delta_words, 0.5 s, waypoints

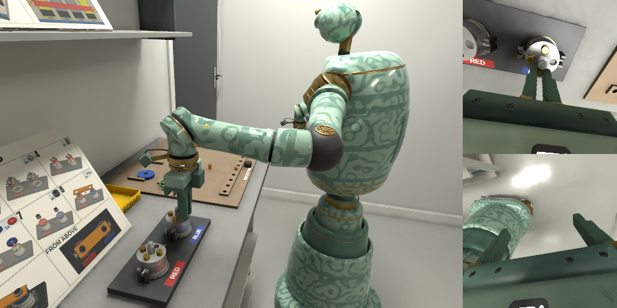R 357 564 1418, 0 100 0, 22 0 97, 110. L -99 404 595, 0 100 1, 25 -1 97, 11. Base. Camera 1331, 1 39 92, 100 -3 0

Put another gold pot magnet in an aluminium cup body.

R right 0 tipaway 0 L down 6 tipright 1 close 11 B500499500
